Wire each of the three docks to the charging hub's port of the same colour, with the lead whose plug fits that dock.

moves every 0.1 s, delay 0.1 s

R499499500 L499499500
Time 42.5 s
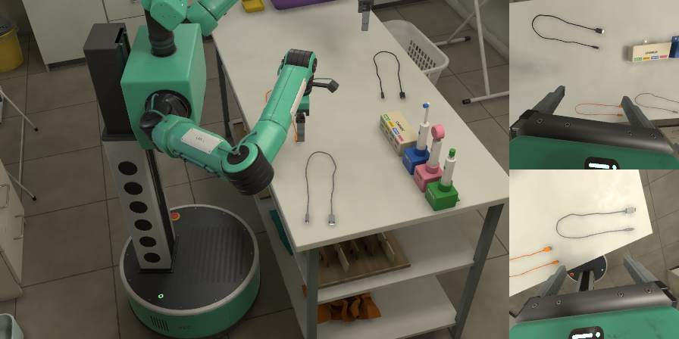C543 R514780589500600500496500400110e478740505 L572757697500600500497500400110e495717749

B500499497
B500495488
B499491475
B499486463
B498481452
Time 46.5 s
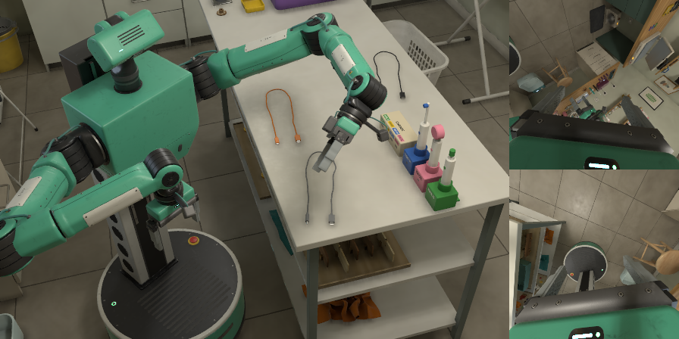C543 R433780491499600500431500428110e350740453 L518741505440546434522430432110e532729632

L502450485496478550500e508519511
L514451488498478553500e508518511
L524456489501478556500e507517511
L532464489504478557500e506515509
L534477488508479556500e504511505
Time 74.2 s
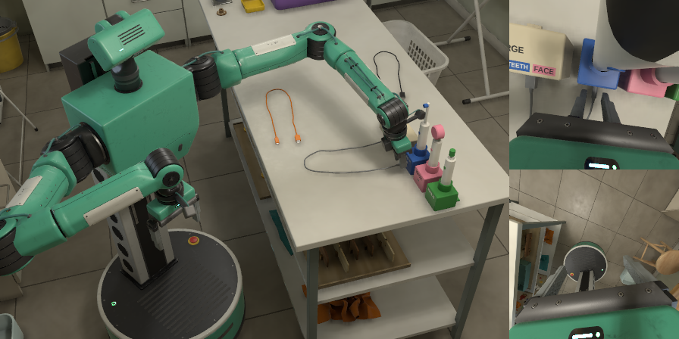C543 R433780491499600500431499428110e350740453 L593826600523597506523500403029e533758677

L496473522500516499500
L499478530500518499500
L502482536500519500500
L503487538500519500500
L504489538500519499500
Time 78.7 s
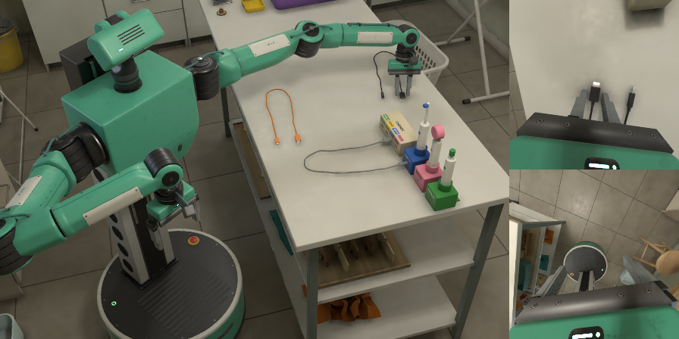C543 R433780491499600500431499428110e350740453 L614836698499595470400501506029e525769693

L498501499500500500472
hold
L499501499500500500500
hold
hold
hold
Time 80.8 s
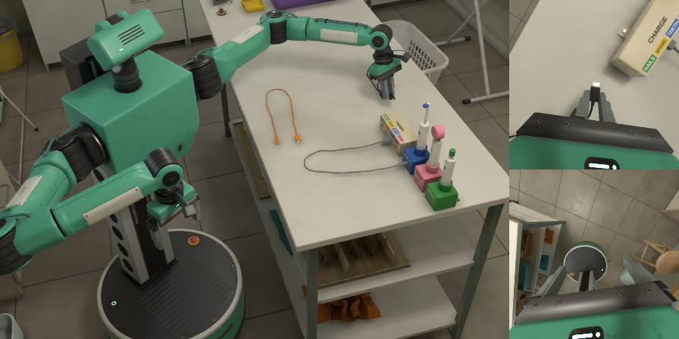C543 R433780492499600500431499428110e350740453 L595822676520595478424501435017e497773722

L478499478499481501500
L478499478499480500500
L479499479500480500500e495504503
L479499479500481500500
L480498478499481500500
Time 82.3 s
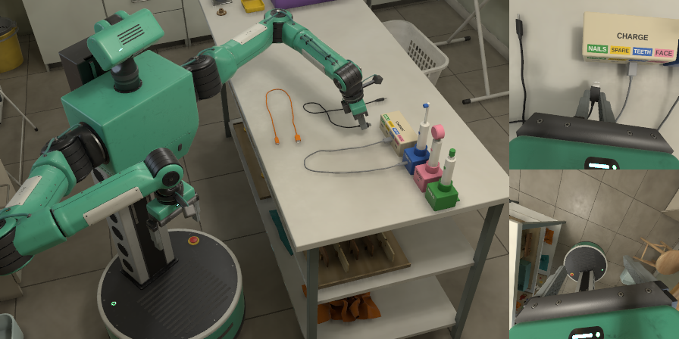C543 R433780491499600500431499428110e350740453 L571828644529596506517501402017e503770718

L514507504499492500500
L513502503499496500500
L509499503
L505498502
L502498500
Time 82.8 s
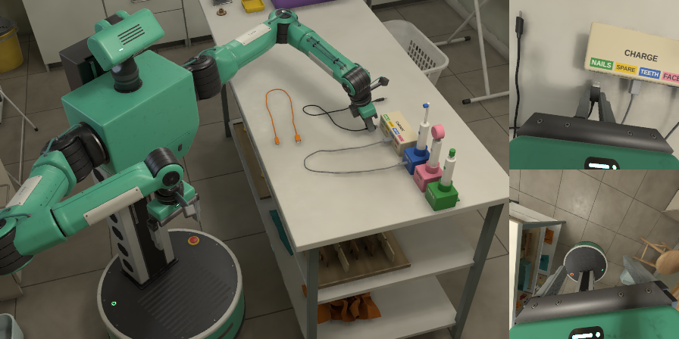C543 R433780492499600500431499428110e350740453 L577830646528596507525500403017e505769716

hold
L499499500
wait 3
L502499501
L504500502501500499500
L505500502
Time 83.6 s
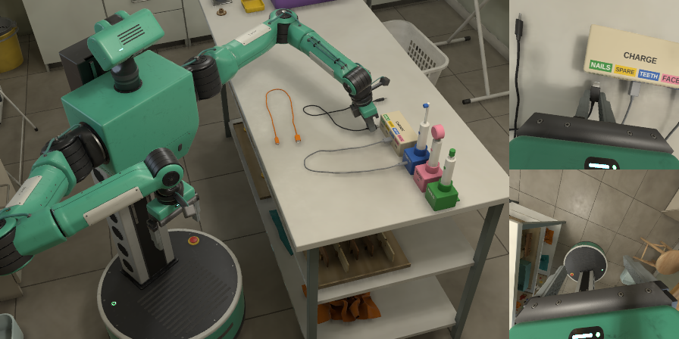C543 R433780492499600500431499428110e350740453 L578831646529596507525500403017e506769716

L504499502
L503499501
L502499501
L502498501
L502498501
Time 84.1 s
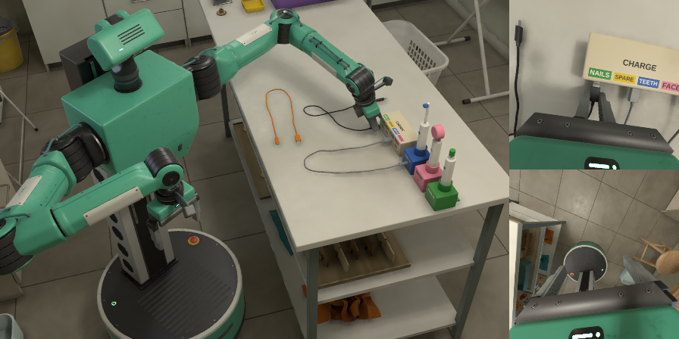C543 R433780492499600500431499428110e350740453 L580831647529595508525500403017e507768715

hold
L501498500
hold
hold
hold
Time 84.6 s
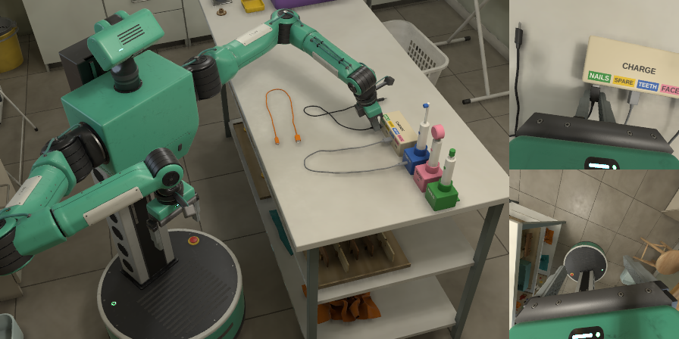C543 R433780492499600500431499428110e350740453 L581831647529595508525500403017e507768715

L503499501
L506499502
L508498502
L509499503
L507499502
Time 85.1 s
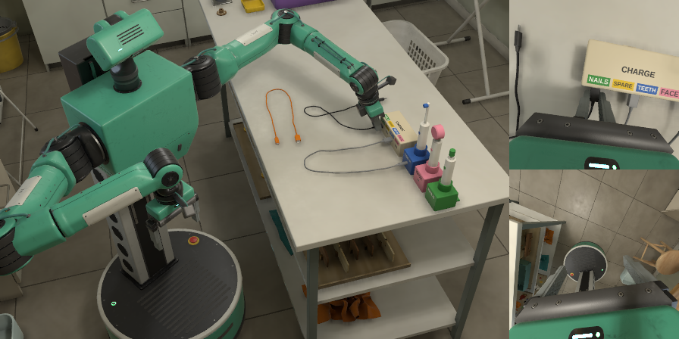C543 R433780491499600500431500428110e350740453 L583831647528596508525501403017e508768714

hold
L504499501
L502499501
L500499501
L498499500
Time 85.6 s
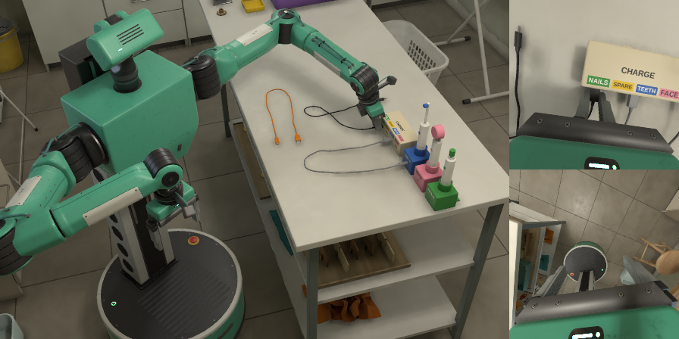C543 R433780491499600500431499428110e350740453 L583831647528596508525501403017e508768714

L497499500
hold
hold
L498498500500500500511
hold
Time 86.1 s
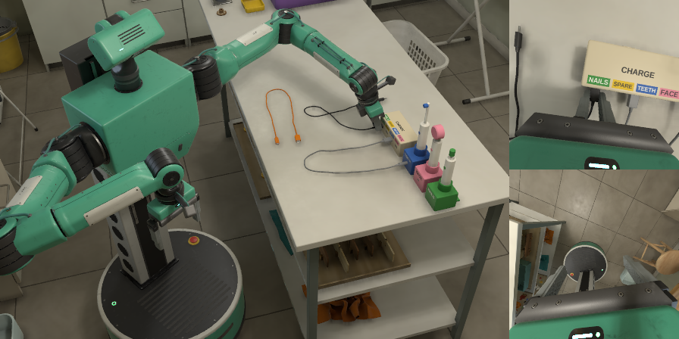C543 R433780492499600500431499428110e350740453 L583831647530595508525500403025e507768714

hold
hold
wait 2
R499498500 L498497500
R499493500e501494500 L498492500e501496499
R498485500e501486500 L499485500e501488499
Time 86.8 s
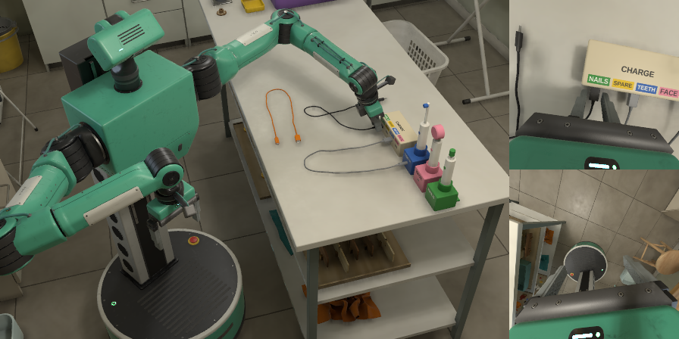C543 R433779491499600500431499428110e350739453 L582830647529595508525500403028e507768715

R498478500e501480500 L499477500e501480499
R498473500e501478500 L498472501e501478499
R498475500e502479500 L498475501e501479499
R499476500e502479500 L499476500e502479498
R499480500e501480500 L499479500e502479498
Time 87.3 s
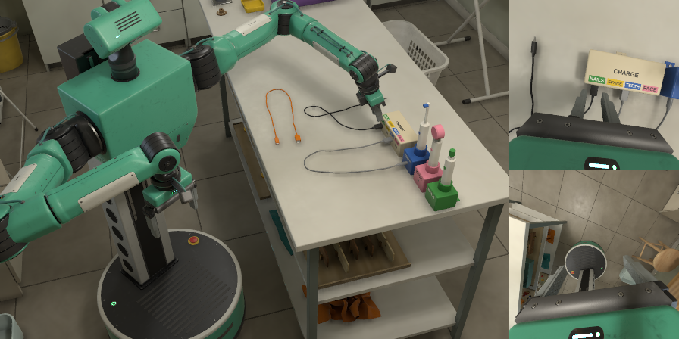C543 R433766492499600500431499428110e350728454 L582817647530595508525500403028e507757715

R499480500e501480500 L499480500e502480498
R498481500e501481500 L499479499e502480498
R498480500e501481500 L499479500e502479498
R498481500e501482500 L498480500e501480499
R498481500e501482500 L498480500e501482499
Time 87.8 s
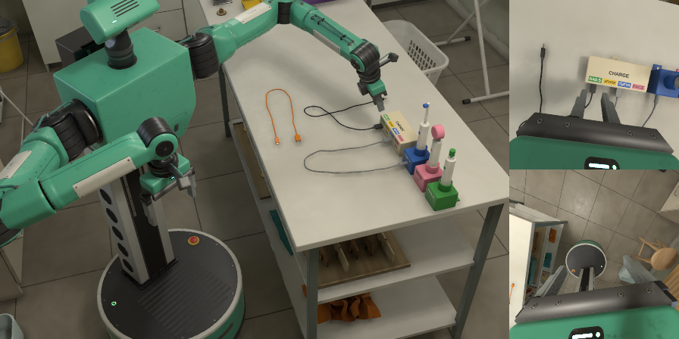C543 R433756492499600500431499428110e350717454 L583807647529595508525500403028e507747715

R498482500e501482499 L499481500e501482499
R499484500e501482499 L499483500e502479498
R499490500e501486499 L499488500e502482498
R498496500
hold
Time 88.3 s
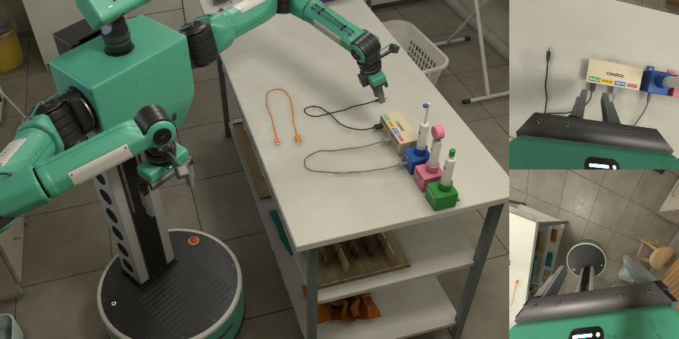C543 R433750491499600500431499428110e350710453 L583801647530595508525500403028e507739715

hold
hold
hold
L500501508
L502505517
L505510527500500501500
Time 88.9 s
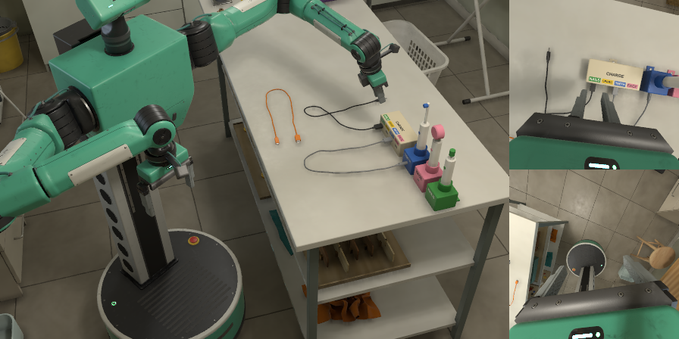C543 R433750491499600500431499428110e350710453 L583802649529595508525500403028e505740716

L507513535499500502500
L508515542499499502500
L509516545
L510517547500499502500
L510518547500499502500e490504507
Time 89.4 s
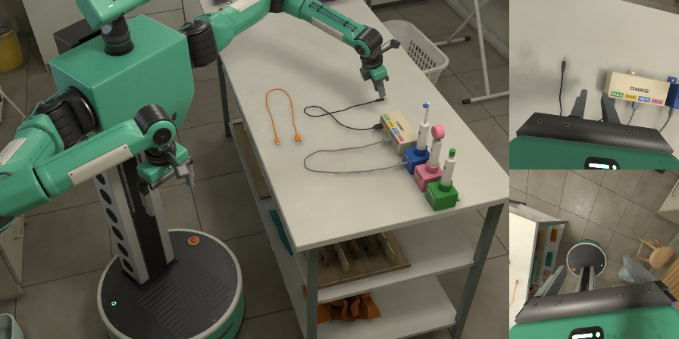C543 R433750492499600500431499428110e350710453 L587810670527596507525500403028e498741721

L509520546500499502500
L508521543500499502500
L506522534500499501500
L504521522500499500500
L502518511
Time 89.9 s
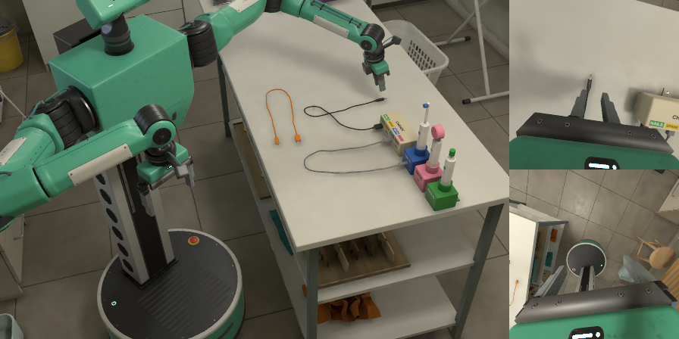C543 R433750492499600500431499428110e350710453 L591822691523597506527500404028e497742723

L500514503500500500500
L498508499
L498504500
hold
hold
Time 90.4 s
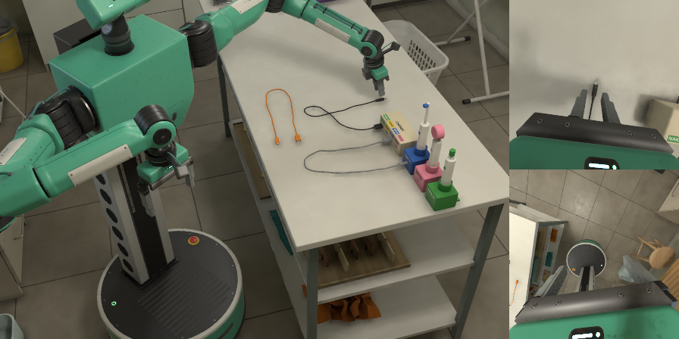C543 R433750491499600500431499428110e350710453 L592828692523597506527500404028e498741722

hold
hold
hold
L499498499
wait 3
L499507500
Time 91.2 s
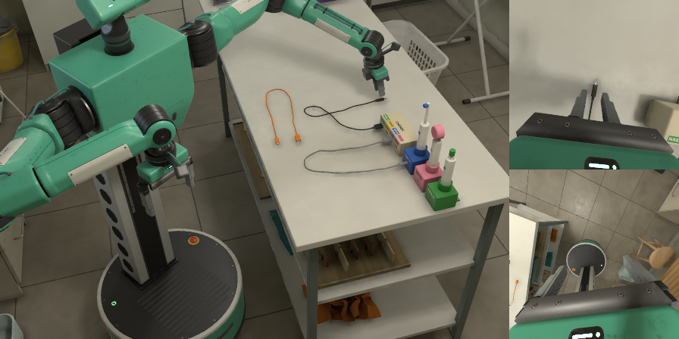C543 R433750491499600500431499428110e350710453 L592828692523597507527500404028e498741721

L499515499
L500517499
L500513499
L499510500500501500500
L498508500
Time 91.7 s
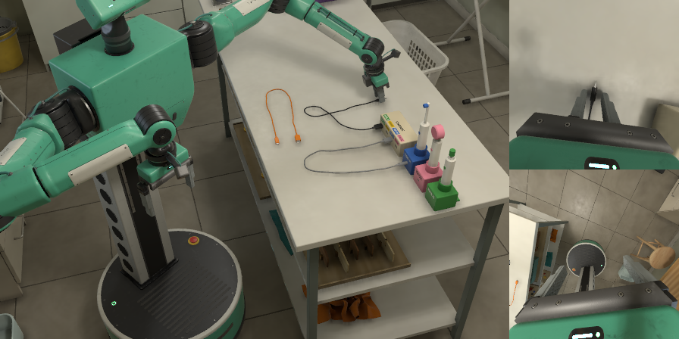C543 R433750491499600500431499428110e350710453 L592836692523597506527500404028e502740719

L498505500
L499502499
hold
hold
L499502500500500501473
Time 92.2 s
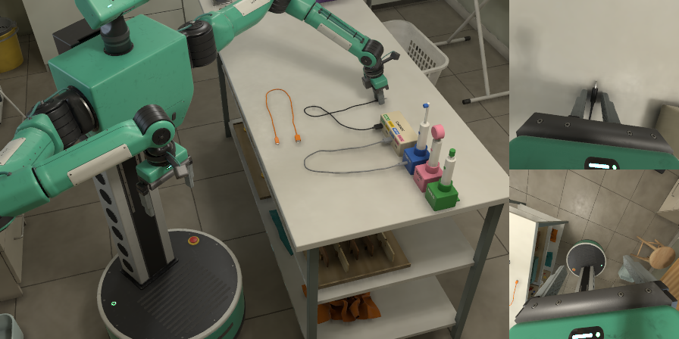C543 R433750491499600500431499428110e350710453 L592837692523597506527500404028e503740718

hold
hold
L498501503
hold
hold
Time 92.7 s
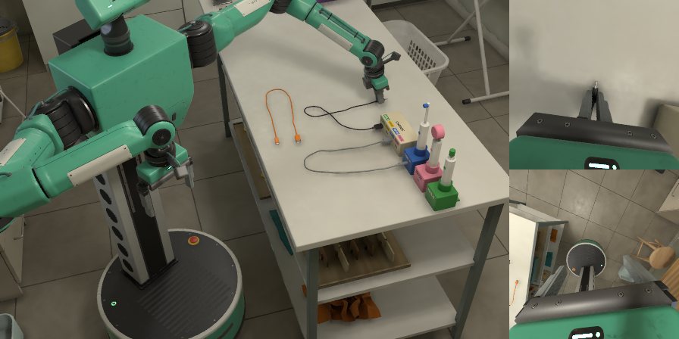C543 R433750491499600500431499428110e350710453 L592837691522597505526499404010e503740718

hold
hold
L498495502
L498487502
L499474496
L498466489
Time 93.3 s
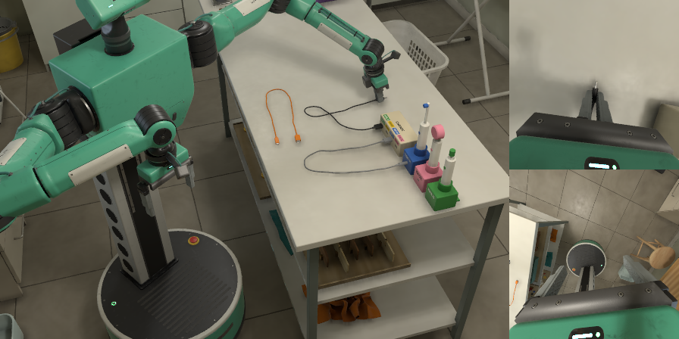C543 R434750492499600500431499428110e350710453 L592834692522597506527500404010e501740720

L497466475
L496470460
L496478451
L496485447
L496489447
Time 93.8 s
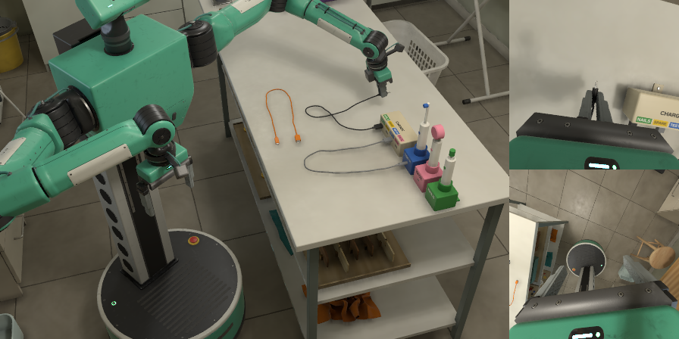C543 R433750491499600500431499428110e350710453 L592819674522597506527500404010e504739717

L495489446
L495489446
L495489446499501499500
L495490446
L495491446
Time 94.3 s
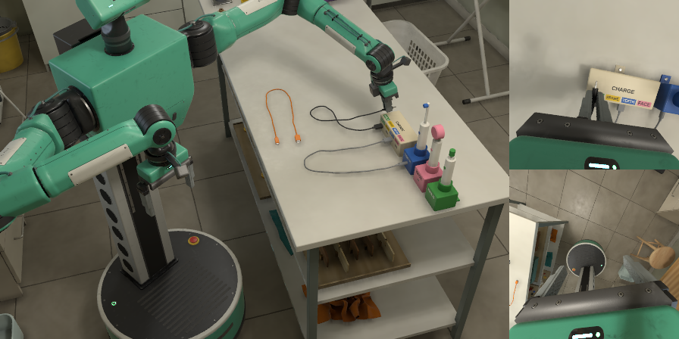C543 R433750491499600500431499428110e350710453 L591814646523597506526500403010e516737705

L496493446
Re501500500 L495495445e525492461
L495499446
L496501446
L494505446
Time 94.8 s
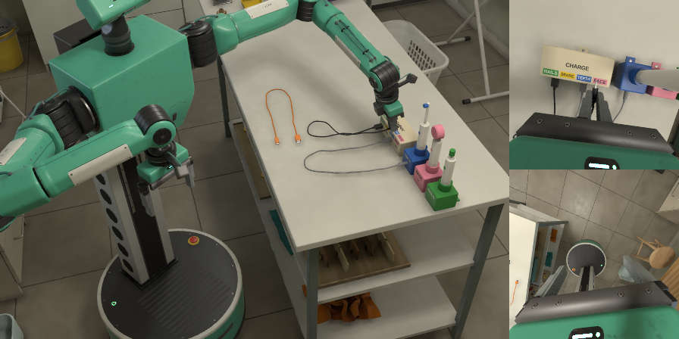C543 R433750491499600500431499428110e350710453 L590813617523597506526500403010e529734686

L495507446499501500500
L495508447e516499453
L495509447
L495508447
L495509447
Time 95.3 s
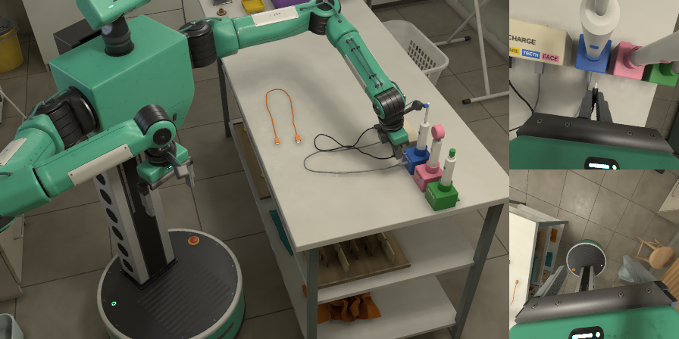C543 R433750491499600500431499428110e350710454 L589817589522597505525500403010e538735663

L495509447
L496510447e504506445
L499515450
L504518454500501500500
L512520474
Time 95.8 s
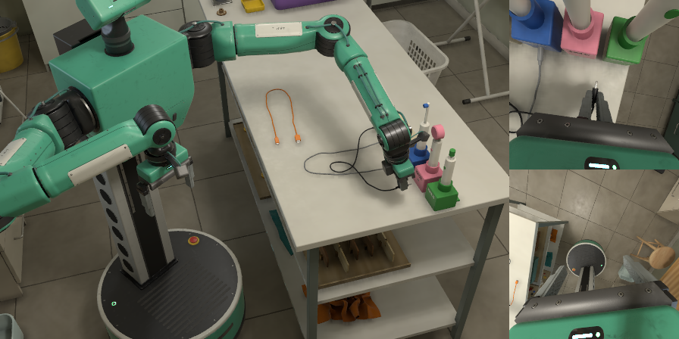C543 R433750491499600500431499428110e350710454 L589824561522597506525500403010e540740635

L518519493
L519512504
L515504505
L510499504
L504499502
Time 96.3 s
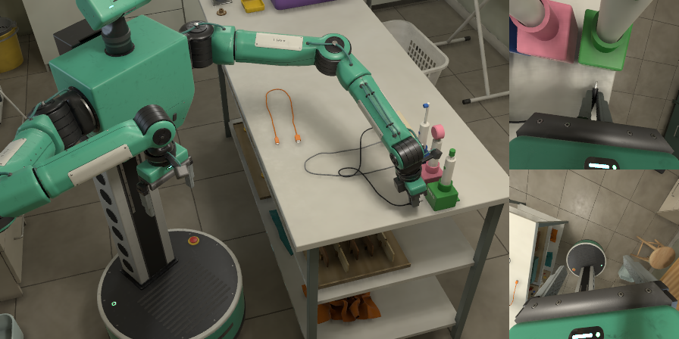C543 R433750492499600500431499428110e350710454 L598831558522597505524500403010e539745629

L501499501
L500499501
hold
hold
hold
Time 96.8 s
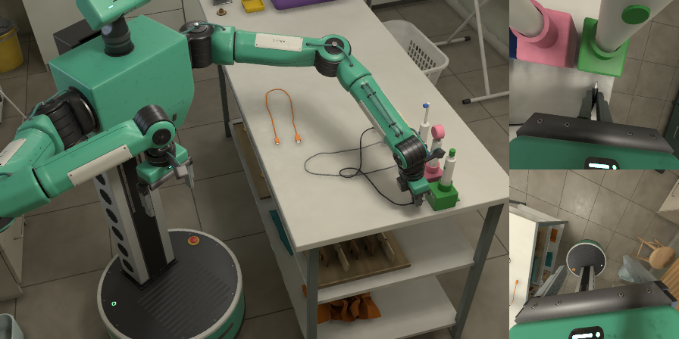C543 R433750491499600500431499428110e350710454 L599831558522597505524500403010e539745629

hold
hold
L499499501
L499499502
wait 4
L501498501
L504497501
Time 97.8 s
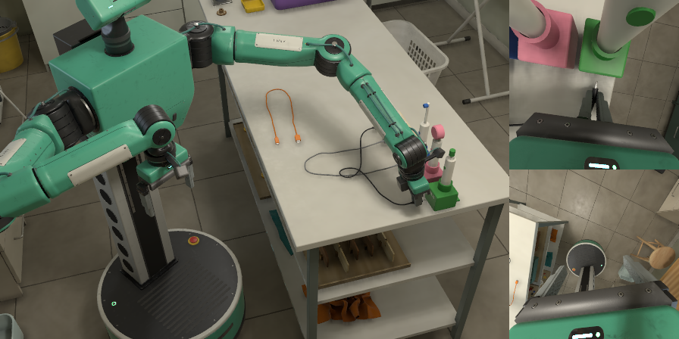C543 R433750491499600500431499428110e350710454 L599831558522597505524500403010e539745629

L504497501
L503498501
L503498501499499499500
L503498502
L504498502
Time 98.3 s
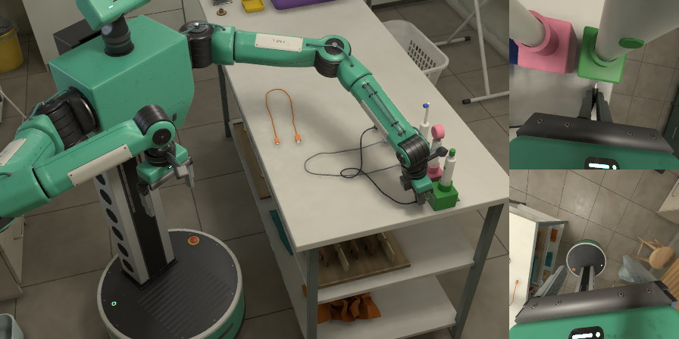C543 R433750491499600500431499428110e350710454 L602831559523597505525499403010e539745629

L505499502
L505499502
L505499502
L504499502
hold
